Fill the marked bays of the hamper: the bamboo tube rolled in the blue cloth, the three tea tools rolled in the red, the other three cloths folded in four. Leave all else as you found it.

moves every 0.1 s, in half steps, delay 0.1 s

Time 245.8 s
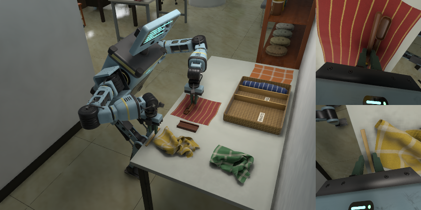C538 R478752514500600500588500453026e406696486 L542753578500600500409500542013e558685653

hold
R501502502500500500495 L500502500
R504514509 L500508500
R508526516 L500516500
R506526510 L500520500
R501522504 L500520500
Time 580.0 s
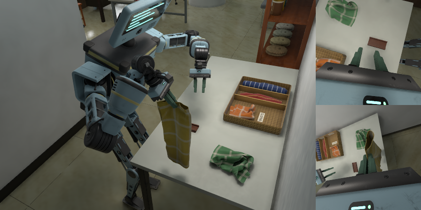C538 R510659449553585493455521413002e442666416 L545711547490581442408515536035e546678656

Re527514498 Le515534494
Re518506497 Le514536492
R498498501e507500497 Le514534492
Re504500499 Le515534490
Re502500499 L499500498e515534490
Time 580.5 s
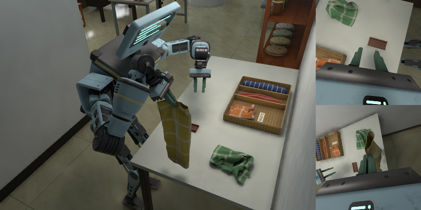C538 R510659449553585493455521413002e446669416 L545711548490581442408515536035e549687654

R500500500e503500501 Le515534488
Re501502502 L500500500e513532489
Re501502504 Le513530489
Re501502504 Le513528489
Re500502504 Le513526489
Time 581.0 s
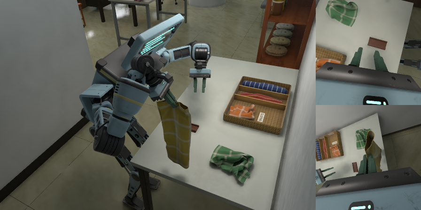C538 R510659449553585493455521413002e446669416 L545711547490581442408515536035e553696651

Re500502504 L500502500e513524489
R500502500e500504506 Le511524489
Re500504504 Le511520489
Re500502504 Le509518490
Re500502504 Le507514491
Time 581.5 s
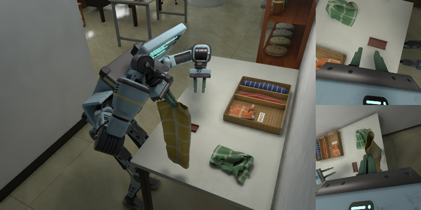C538 R510659449553585493455521413002e446670418 L545711547490581442408515537035e556701648

R500502500e500502504 Le506512493
L500502500
Re499502503 Le505508496
R500502500 L499502498
hold
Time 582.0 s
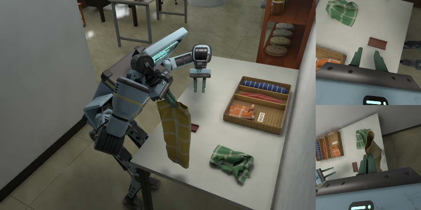C538 R510659449553585493455521413002e446671418 L545711547490581442408515536035e557704647

hold
hold
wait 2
B500501500
B500503500
B501506500
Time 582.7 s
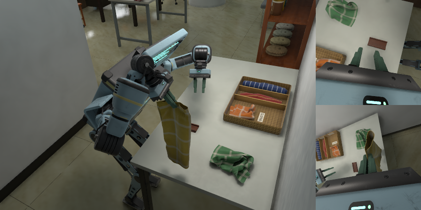C538 R510659450553585493455521413002e446671419 L545711547490581442408515536035e557704647

B501509500
B501512500
B501515500
B501517500
L501500502 B502520500
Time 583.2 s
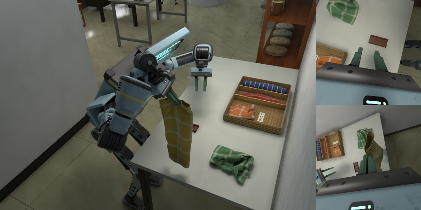C538 R513659455553585493455521413002e449671425 L549711552490581442408515536035e561704653

B502522500
B502525500
B502527499
B503529499
B503531500
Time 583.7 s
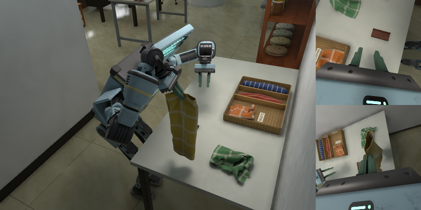C538 R520659466553585493455521413002e456671436 L556711564490581442408515537035e568704664

B503533500
B503535500
B503536500
B503537500
B503538499
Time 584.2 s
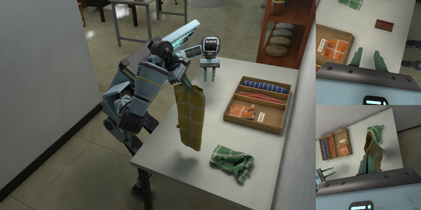C538 R530659481553585493455521413002e467671452 L566711579490581442408515537035e578704680

B504539499
B504540500
B504540500
B503541500
B503541499
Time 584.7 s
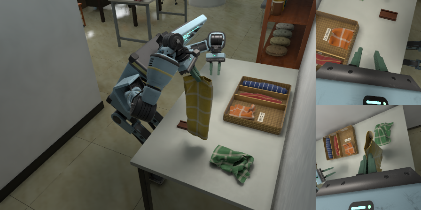C538 R542659499553585493455521413002e478671470 L577711597490581442408515537035e590704698

B503540500
B504539500
B504539500
B503538499
B503537499
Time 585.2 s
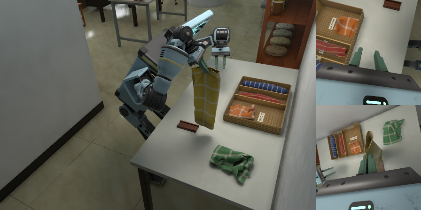C538 R553659517553585493455521413002e489671488 L589711615490581442408515537035e602704716

B503536500
B503534500
B503532500
B503530500
B503528500
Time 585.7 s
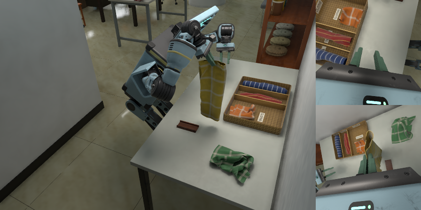C538 R563659533553585493455521413002e499671503 L599711630490581442408515537035e611704731

B502526499
B502524499
B502522500
B502519500
B501516500
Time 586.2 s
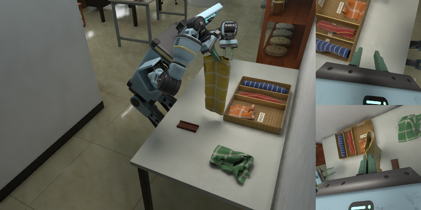C538 R570659544553585492455521413002e506671514 L606711641490581442408515537035e618704741

B501513500
B501511500
B501508500
B500505500
hold
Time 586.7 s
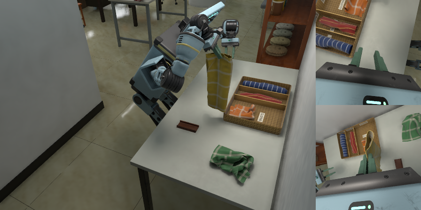C538 R573659549553585492454521413002e508671518 L609711646489581442408515537035e621704746

hold
hold
hold
hold
hold
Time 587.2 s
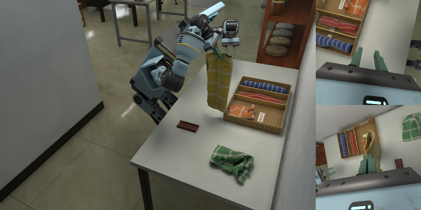C538 R573659549553585492454521413002e508671518 L609711646490581442408515537035e621704746

hold
hold
hold
hold
hold
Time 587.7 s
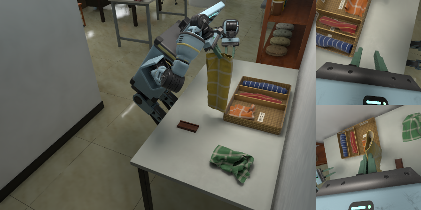C538 R573659549553585492454521413002e508671518 L609711646490581442408515537035e621704746

hold
hold
hold
hold
hold
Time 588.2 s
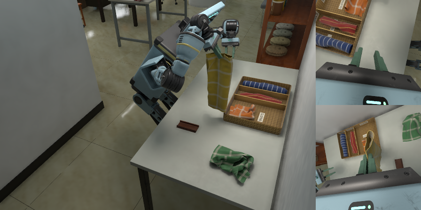C538 R573659549553585492454521413002e508671518 L609711646490581442408515537035e621704746

hold
hold
hold
hold
hold
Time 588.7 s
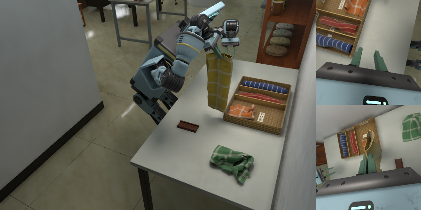C538 R573659549553585492454521413002e508671518 L609711646490581442408515537035e621704746

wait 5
R508498499500498500500
R518496497e501492504
R525498497500498500500e500488504
R524496495499498498500e500490504
R524496495499496498500e506494504
R524496495
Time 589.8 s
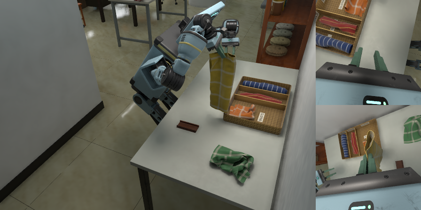C538 R578658548553584493456521412002e509669519 L609711647490581442408515537035e621704746

R526498496498496501500
R528498495
R528496494499498498500
R529496493499496498500
R531496492
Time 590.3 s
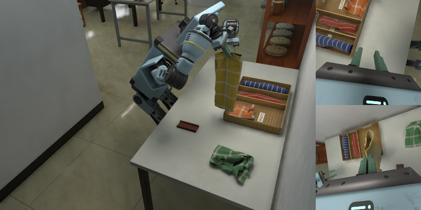C538 R585658546554584494459520411002e514668521 L609711647490581442408515537035e621704746

R533496491499498498500
R535496491499496498500
R534496489
R537496490500498500500
R539496489499498498500
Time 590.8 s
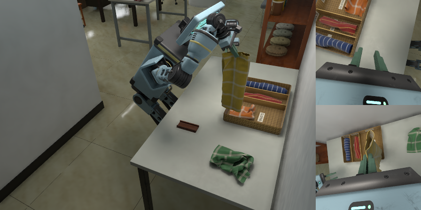C538 R594657544554584496462520410002e520667523 L609711646490581442408515537035e621704746

R542496488499496498500
R542498486
R542498486497498499500
R542496486497496499500
R544496485e522488519
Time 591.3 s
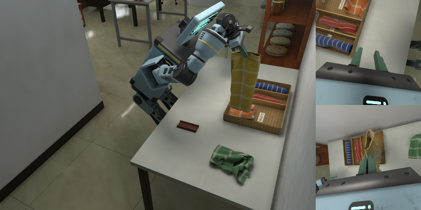C538 R606656540555584496465519408002e526666527 L609711646490581442408515537035e621704746

R544498485499498498500e522488519
R543498483499498498500e525490520
R543498483499496498500e526488522
R543498483
R543498483499498498500
